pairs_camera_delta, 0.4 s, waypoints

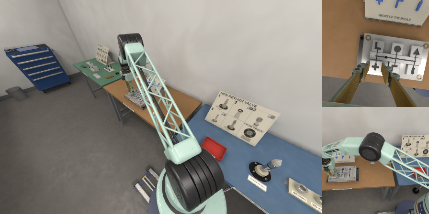R -344 -178 1243, 0 73 68, 75 46 -49, 47. Camera 819, 0 -73 -69

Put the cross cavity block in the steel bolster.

position x=+0 y=+13 z=+12 rotation rx=+0.2 ry=+0.0 rz=-0.1 grip=-9
